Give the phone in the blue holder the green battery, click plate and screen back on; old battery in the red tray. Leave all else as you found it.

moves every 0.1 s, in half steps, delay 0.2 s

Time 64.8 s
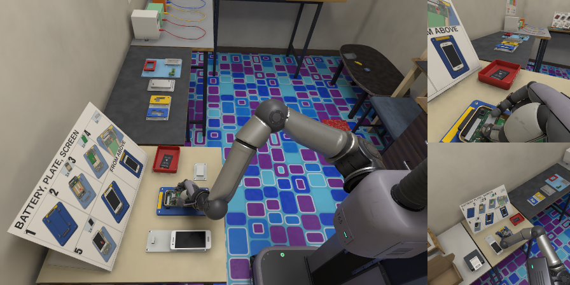C549 R475689351430572500500500600005t513527604i513553605m505537553r492536547e543611369

R500498500
hold
R500496500
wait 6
Rt501507498i501494498r500500501
Rt500502499i500498499m500500502r500499504
Rt500496500i500504500m500499506
R501496498t500494500i500506500m500499508r500497506
Rt501493500i500506501r500499506
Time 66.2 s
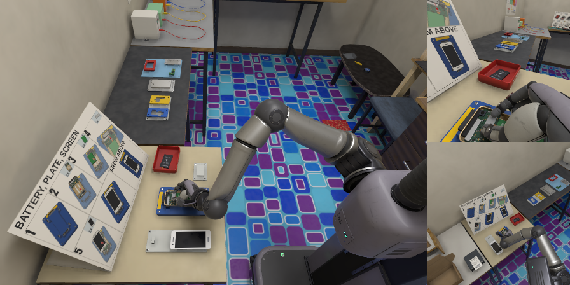C549 R475689351431572500500500600006t512526604i513553605m505537553r492536548e544611369

Rt501496500m500500504
Rt500499500
Ri500499500m500500502
hold
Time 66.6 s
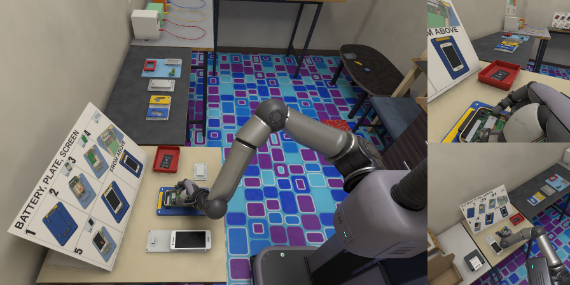C549 R475689351430572500500500600015t513520604i513559605m505536561r492534555e544611369

hold
hold
hold
R504500497
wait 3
R506488492
R511478483t500496500i500504500
R526472459499498502500t500487500i500513500
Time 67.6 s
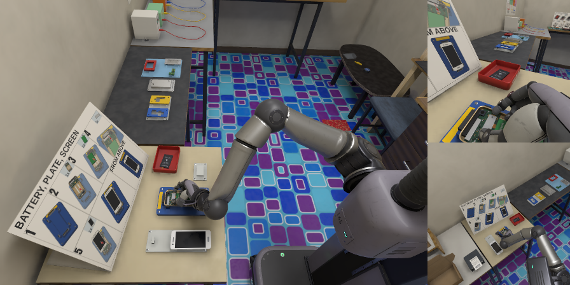C549 R475689351430572500500500600014t513520604i513558605m505536563r492534556e543611369

R538474434500498504500t500486500i500514500
R551482414500498509500
R557490403500500509500
R561498399
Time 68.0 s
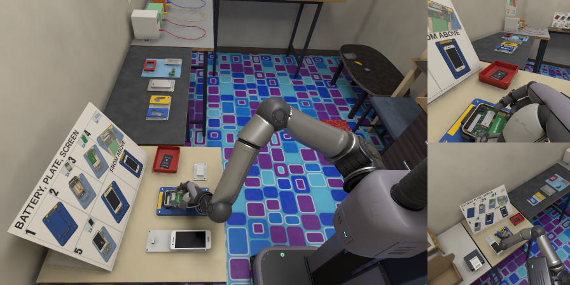C549 R479685345430571499499500600028t513511605i513568606m505536563r492534556e544608367

R561502399500500500500
R558508404501498498500
R552516412
R541524433
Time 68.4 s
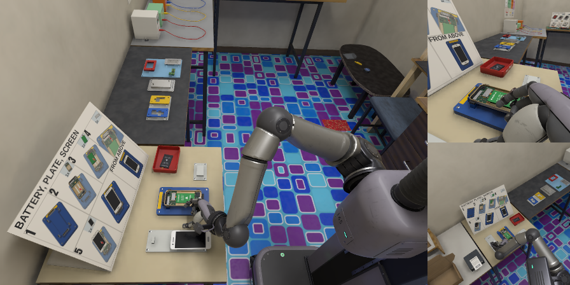C549 R488684329427569499499500600035t513506604i513573605m505536563r492534556e543608356

R527524456
R514518478
hold
R502502496
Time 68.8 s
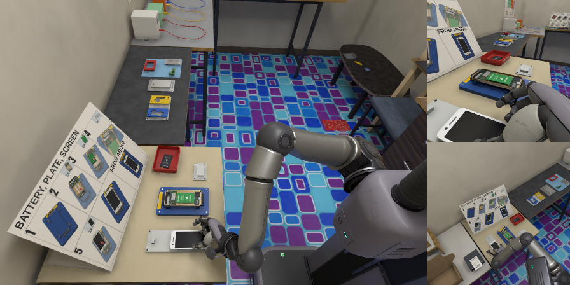C549 R495688316428569499498500600035t513506604i513573605m505536563r492534556e542611347

hold
hold
R493506501500498500500
R483512502501496498500
R482518504
